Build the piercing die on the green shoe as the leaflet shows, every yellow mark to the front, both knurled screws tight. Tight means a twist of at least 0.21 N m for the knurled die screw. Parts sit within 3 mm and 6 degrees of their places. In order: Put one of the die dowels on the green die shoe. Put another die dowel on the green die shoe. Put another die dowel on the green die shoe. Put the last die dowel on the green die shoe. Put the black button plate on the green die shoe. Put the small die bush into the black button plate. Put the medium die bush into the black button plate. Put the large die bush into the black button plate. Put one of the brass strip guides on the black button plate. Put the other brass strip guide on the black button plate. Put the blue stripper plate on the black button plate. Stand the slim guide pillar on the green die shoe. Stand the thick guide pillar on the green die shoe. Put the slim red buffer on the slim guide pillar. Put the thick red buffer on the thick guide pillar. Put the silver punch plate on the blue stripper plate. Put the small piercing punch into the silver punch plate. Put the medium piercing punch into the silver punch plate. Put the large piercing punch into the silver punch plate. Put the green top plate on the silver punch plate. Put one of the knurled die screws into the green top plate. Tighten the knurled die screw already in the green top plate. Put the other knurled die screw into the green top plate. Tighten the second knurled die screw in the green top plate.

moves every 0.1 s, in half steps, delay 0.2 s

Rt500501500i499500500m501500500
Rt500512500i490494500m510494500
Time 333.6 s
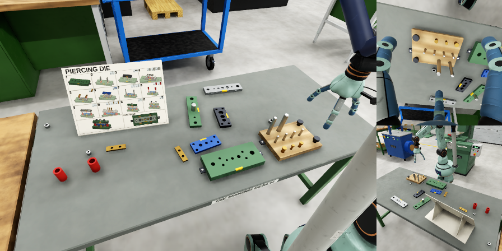C547 R630627388500600499400500502142t500418647i571541647m429541647e620530309

R500498500
Rt500510499i491495499m509495499
R500496500t500507499i491495499m509495499
Rt500506500i490495500m510495500
R500496500t500505500i490494500m510494500
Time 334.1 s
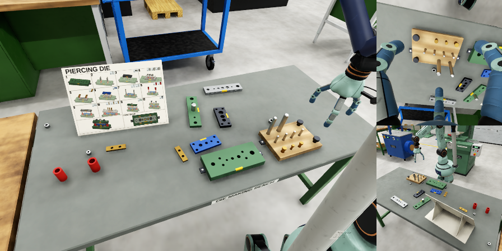C547 R630626388500600499400500502124t500430647i560535647m440535647e620530309

R502496500t500506500i489494500m511494500
R502494500t500507500i490494500m510494500
R500494500500502500500t500508500i490494500m510494500
R500494500t500508500i490494500m510494500
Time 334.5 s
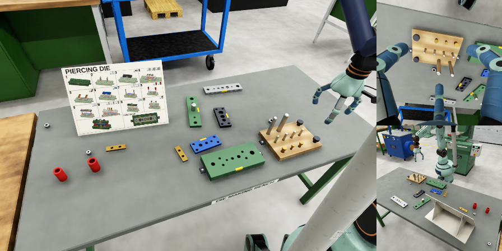C547 R630625388500600499400500502101t500437647i549528647m451528647e620530309

R502494500t500509500i490494500m510494500
R504492499500502500500t500509500i490494500m510494500
R504492499t500510500i490494500m510494500
R504494501500502500500t500512500i490494500m510494500
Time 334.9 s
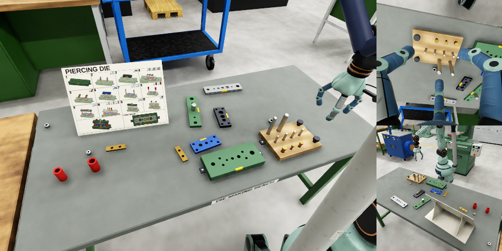C547 R630624388500600499400500503076t500448646i537521647m463521647e620530308

R504496501500502500500t500512500i489494500m511494500
R504496499500504500500t500512500i489494500m511494500
R504496499t500512500i494496500m506496500
R504496499500502500500t500512500i495497500m505497500
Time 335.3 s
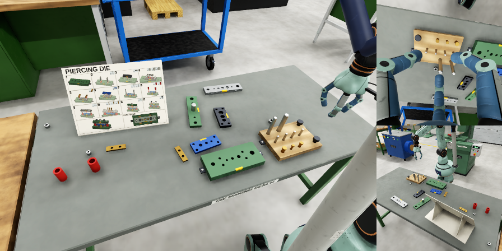C547 R631623388500600499400500504049t500461647i525515647m475515647e620530308

R504496499500504500500t500512500i497498500m503498500
R506496499500504500500t500503499i493496498m507496498
R506498499500504500500t500511495i483490491m517490491
R506498501500504500500t500504499i495497498m505497498
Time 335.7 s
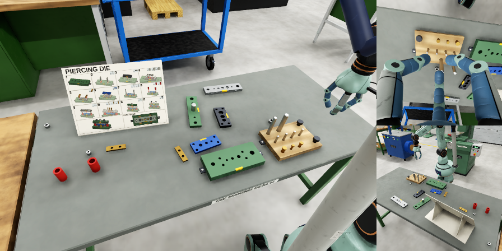C547 R632622388500600499400500507027t500476647i518510647m482510647e620530308

R506496501500504500500t500510497i491495495m509495495
R506496499500504500500t500496502i506504503m494504503
R506496499500506500500t500497502i509505504m491505504
R508496499500506500500
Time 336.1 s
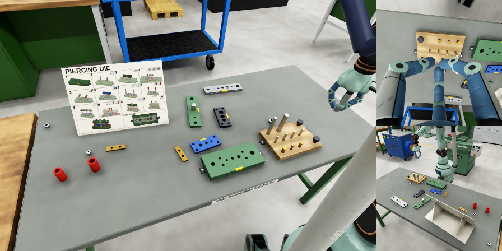C547 R633621388500600499401500510006t500484644i508504643m492504643e620530308

R508496501500504500500
R506496501500504500500
R506496501500504500500
R506496499502504500500
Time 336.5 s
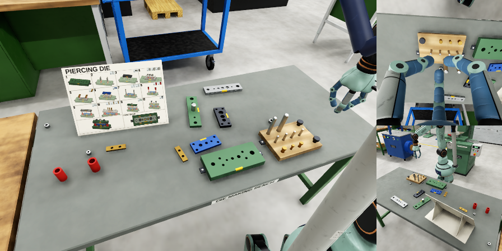C547 R635620388500600499401500514021t500481646i516509646m484509646e620530307

R506496499502504500500
R506498499500504500500
R506498501500504500500
R504498501500504500500
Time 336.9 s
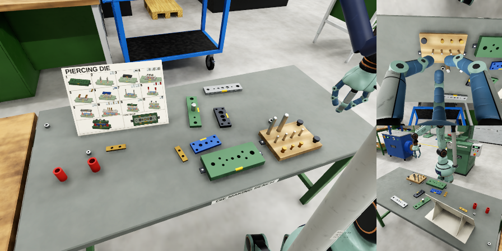C547 R636619388500600500401500517022t500481646i516509646m484509646e620530307

R504498499500504500500
R504498499
R504498499500502500500
R504500499500504500500
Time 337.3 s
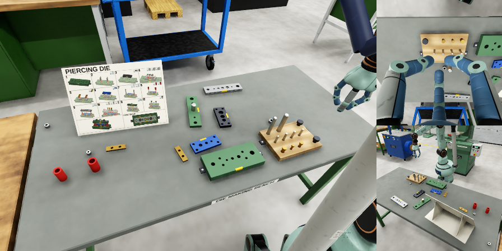C547 R637619388500600500402500520022t500481646i516509646m484509646e620530307

R504502499
R504502499500502500500
R504502499500502500500
R504504499
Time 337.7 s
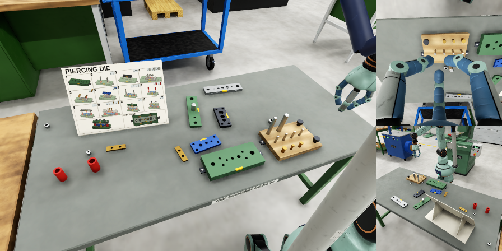C547 R638619388500600500402500522022t500481646i516509646m484509646e620530307

R502504500500502500500
hold
hold
R500502500
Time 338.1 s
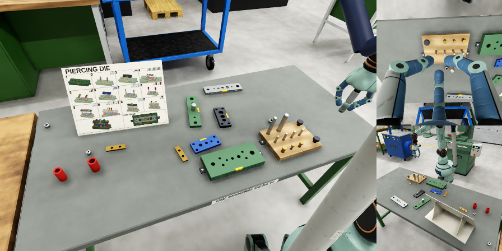C547 R639619388500600500403500523022t500481646i516509646m484509646e620530307

R502504500
R502504500
R500504500
R500504500
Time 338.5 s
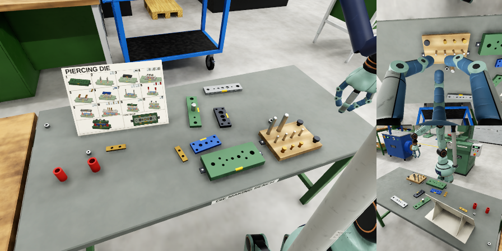C547 R639620388500600500403500523022t500481646i516509646m484509646e620530307

R500504500
hold
R500502500
hold
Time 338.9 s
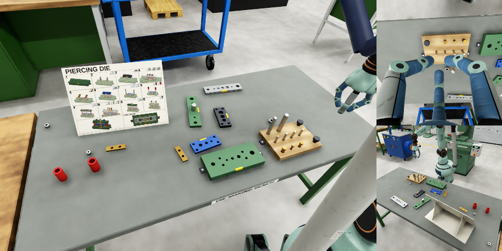C547 R639621388500600500403500524022t500481646i516509646m484509646e620530308

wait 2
R500504500
R500516500e500514502
R500530500e500532500
R500542498e500542502
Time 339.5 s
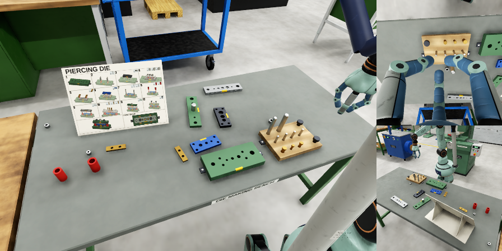C547 R639622388500600500403500524022t500481646i516509646m484509646e620530308

R500550498500502500500e501542504
R500550502e501540506
R500544502e501540504
R500540500e500540502
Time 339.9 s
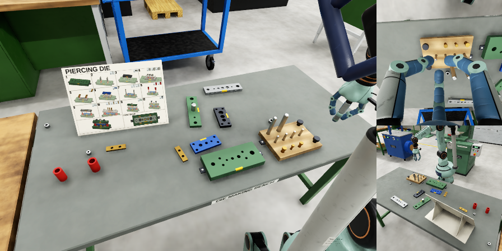C547 R639632388500600500403500524022t500481646i516509646m484509646e620538309

R500542500e498540502
R500540500e498540500
R500540500e498540500
R500536500e498540498
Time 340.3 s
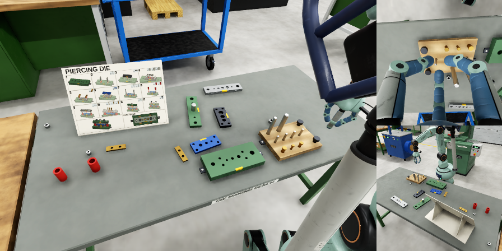C547 R639641388500600500403500524022t500481646i516509646m484509646e620546309

R500526500e497540494
Re497524494
hold
hold
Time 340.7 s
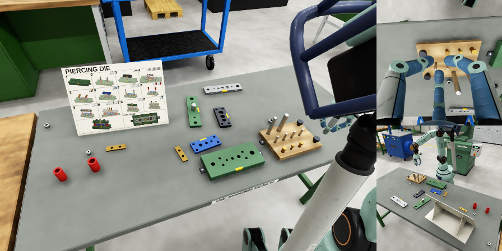C547 R639648388500600500403500524022t500481646i516509646m484509646e619555309

hold
hold
hold
B501503503
B501508510
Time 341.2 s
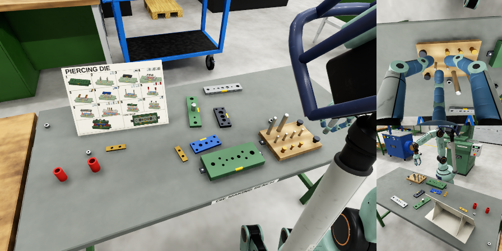C547 R639648388500600500403500524022t500481646i516509646m484509646e619556308

B502515518
B503521526
B504525531
B505529536
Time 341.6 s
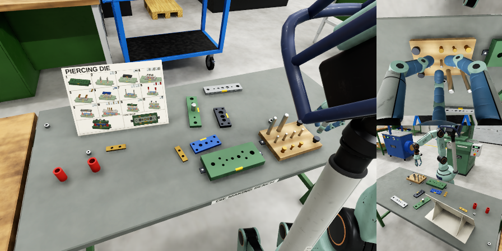C547 R631648389499600500402499521022t500481646i516509646m484509646e616556309

B505532540
B505535543
B505536543
B505534541
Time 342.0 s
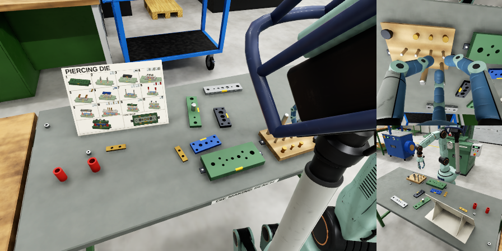C547 R608648392500600500400500509022t500481646i516509646m484509646e603556310

B505532540
B504529537
B503525531
B503520524
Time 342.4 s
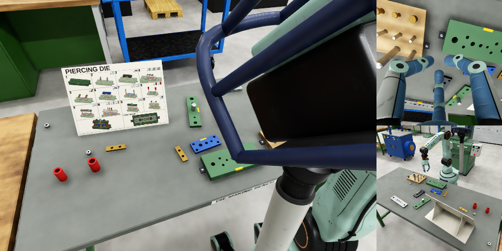C547 R582648392500600500400500497022t500481646i516509646m484509646e587556310

B503514518
B502508511
hold
hold
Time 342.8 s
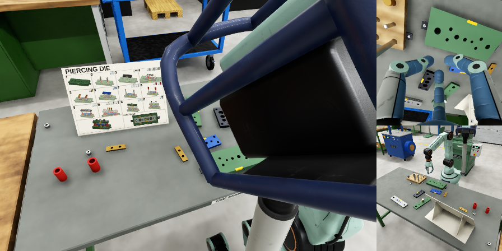C547 R568648390500600500401500490022t500481646i516509646m484509646e577556309

hold
hold
hold
R502484500500502500500
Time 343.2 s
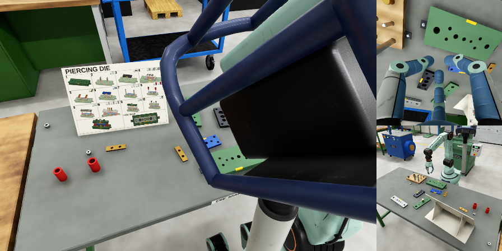C547 R568648390500600500401500490022t500481646i516509646m484509646e577556309

R509468503500506500500
R521474505500514500500
R534490509500524500500
R547510515500532500500
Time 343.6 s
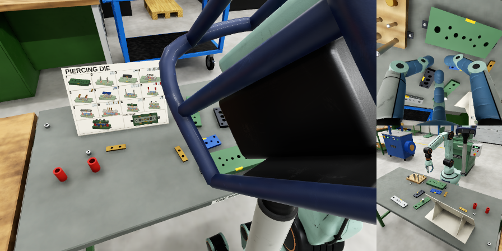C547 R569644390500600500400500493022t500481646i516509646m484509646e577556308

R555524517500540500500
R562532518500544498500
R564534520500546498500
R564534520500546500500
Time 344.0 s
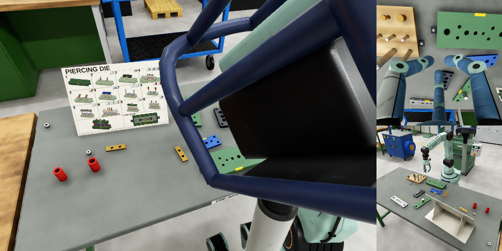C547 R578645393499600500401499515022t500481646i516509646m484509646e576556310

R566532520500546500500
R566532520500546498500
R562534518502544498500
R549544514502534498500
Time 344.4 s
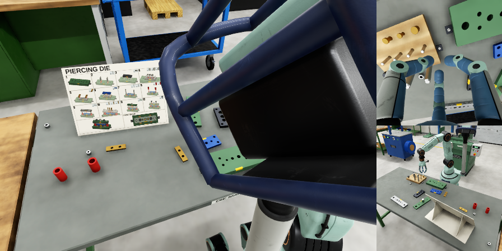C547 R592653397499600500412499548022t500481646i517509646m484509646e577558318

R536552510500526498500
R519550505500514498500
R506542501
R500524500
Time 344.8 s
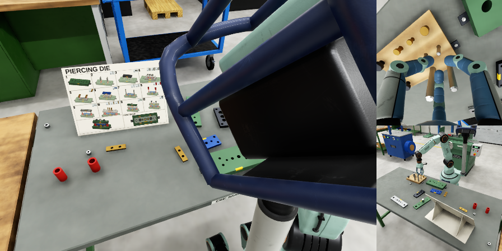C547 R604664400500600499430500571022t500481646i517509646m483509646e580560327

R500508500
hold
hold
R498516500500500502500
R496534499t500503500i497499500m503499500
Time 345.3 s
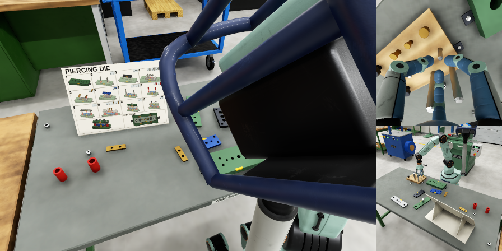C547 R604668401500600500430500571022t500481646i517509646m483509646e580561330

R498542500t500503499i496498498m504498498
R500540500t500503500i497499500m503499500
R500524500t500502500i497498499m503498499
R500508500t500501501i500500501m500500501
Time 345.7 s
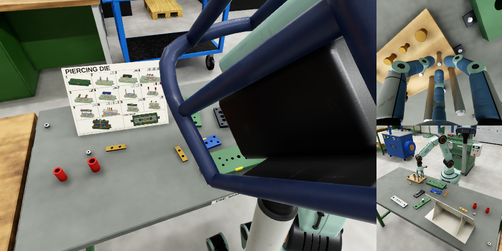C547 R604674401500600500430500571018t500483646i515508646m485508646e581562332

Rt500502499i497498499m503498499
Rt500504501i497498501m503499501
Rm503498501
Rt500504501i497498501m503498501
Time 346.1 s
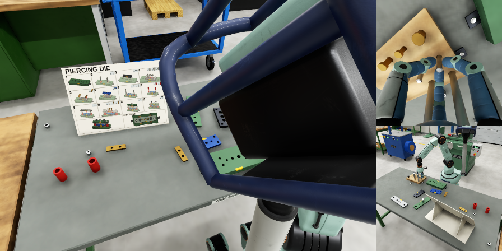C547 R604677400500600500430500571014t500485646i513507646m487507646e582563334

Rt500506500i496497500m504497500
Rt500503498i497498498m503498498
Rt500505497i493496496m507496496
Rt500507496i491495494m509495494
Rt500507496
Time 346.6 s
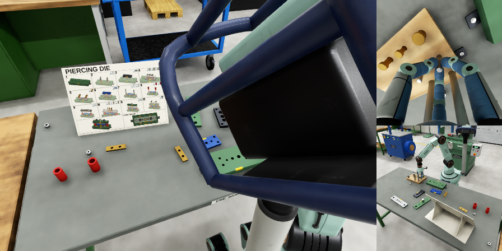C547 R604677400500600500430500571007t500489648i510506648m490506648e582563334

hold
hold
R500488500
R500474500
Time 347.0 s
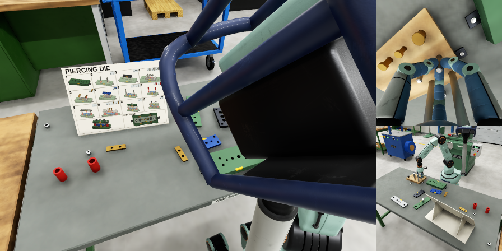C547 R604677400500600500430500571005t500490647i509505646m491506646e582563334

R500468498
R498466498
R494450499
R485434494
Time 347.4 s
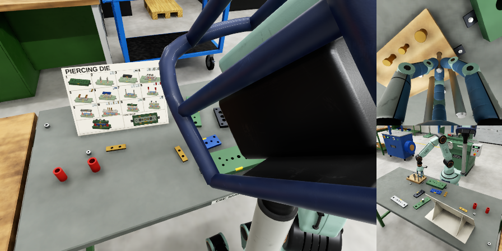C547 R604673400500600500430500571005t500489646i509505646m491506646e581562332

R457430485
R429440475
R409468466
R397494462
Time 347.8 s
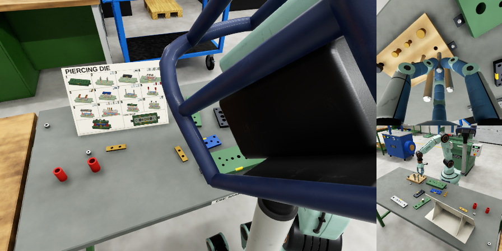C547 R599660399500600500430500571005t500489646i509505646m491506646e578559323

R390508459
R386512458500502502500
R386514460
R384514458
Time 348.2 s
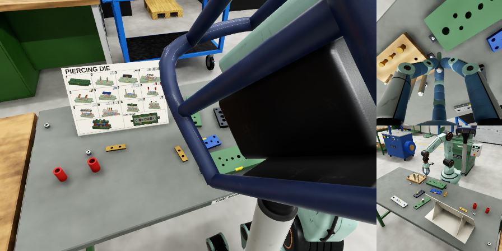C547 R578656391501600500430500571005t500489646i509505646m491506646e576556312

R390512459
R395514462
R414524469
R435536476
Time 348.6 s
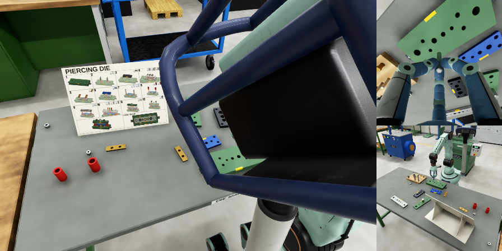C547 R553659382501600501431500572005t500489646i509505646m491506646e578556309

R463544486
R483542495
R494526499498500502500
hold
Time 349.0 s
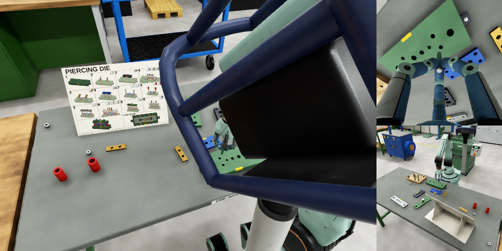C547 R539666377501600501430500572005t500489646i509505646m491506646e576557314

R500502500
hold
hold
hold
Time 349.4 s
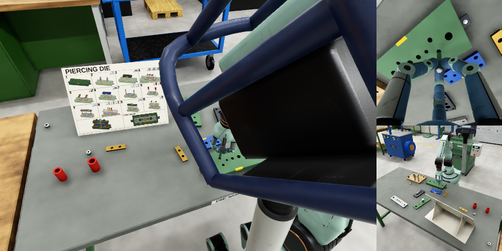C547 R538669377500600500431500572005t500489646i509505646m491506646e575557316

R502508500
R502516502
R500518502
R500516500
R500516500
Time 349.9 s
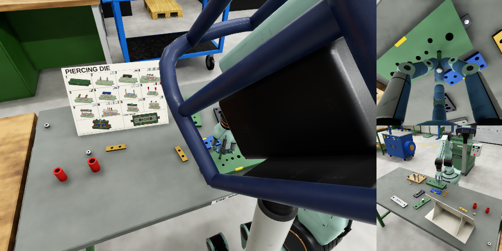C547 R539671377500600500430500572005t500489646i509505646m491506646e575557316

R500520500
R500522500
R500518500
R500510500
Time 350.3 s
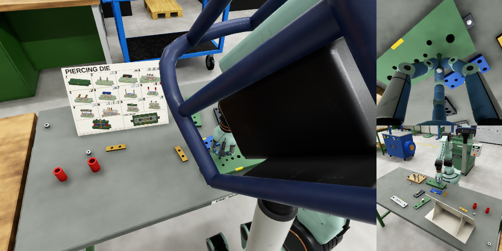C547 R539675377500600500430500572005t500490646i509505646m491506646e574558319

hold
hold
Rt500503499i496497498m504498498
Rt500499500i499500500m501500500
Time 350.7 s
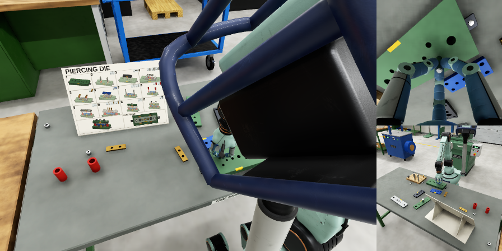C547 R539677377500600500430500572005t500490646i509505646m491506646e573558320

Rt500498500i502501500m498501500
Rt500496500i504502500m496502500
Rt500494500i506503500m494503500
Rt500494500i505503500
hold
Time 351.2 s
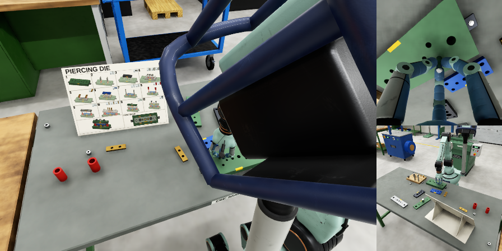C547 R539677377500600500430500572010t500487647i511506647m489507646e573558320

Rt500499500
hold
hold
R500490500
R500470500
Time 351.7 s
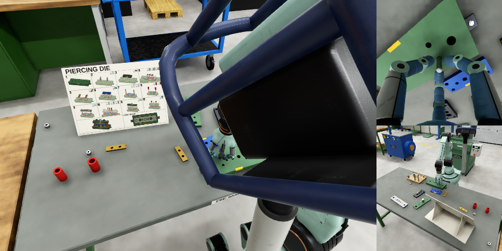C547 R539678377500600500430500572021t500482647i516509647m484509647e573558320

R504452501
R511440502
R526444508500502500500t500499500
R548460519500506500500
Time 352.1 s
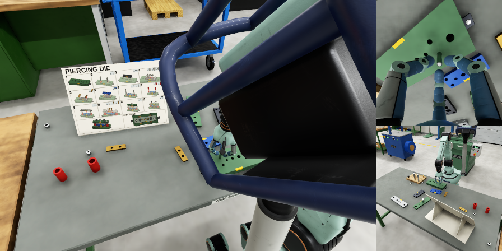C547 R539672377500600500430500572021t500482647i516509647m484509647e575557317

R574478529500508500500
R593488536500510498500
R606494540500510498500
R612496541500510498500
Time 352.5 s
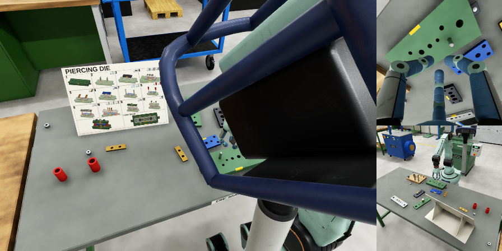C547 R549662381499600500433499574021t500481647i516509647m484509647e577556311

R614494540500512498500
R616494542500512498500
R616494542502510498500
R614494542501510496500
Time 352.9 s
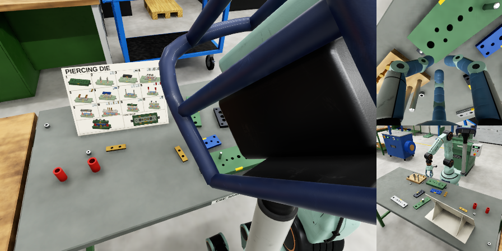C547 R573661389499600500439499580021t500481647i516509647m484509647e576557313

R612494541499512496500
R608496539500512498500
R595506535502508498500
R573520527502506498500
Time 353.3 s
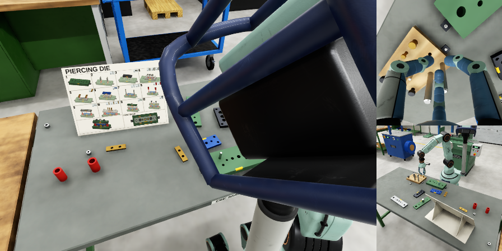C547 R597659398499600500446500584021t500481647i516509647m484509647e578559322

R548534519500506498500
R522542509
R507536503
R502518500
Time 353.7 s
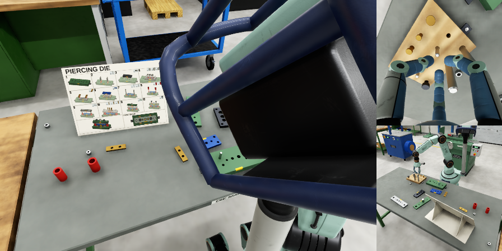C547 R613663404499600500451500587021t500481647i516509647m484509647e583562332

hold
hold
hold
R498518500500500498500
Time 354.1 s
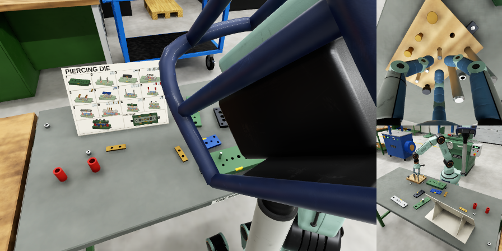C547 R615667404499600500451500587021t500481647i516509647m484509647e584563334

R496538501t500502500i499500500m501500500
R498546500t500504499i495497498m505497498
R500540500t500503500i497498500m502499500
R500524500t500503499i496498498m504497498
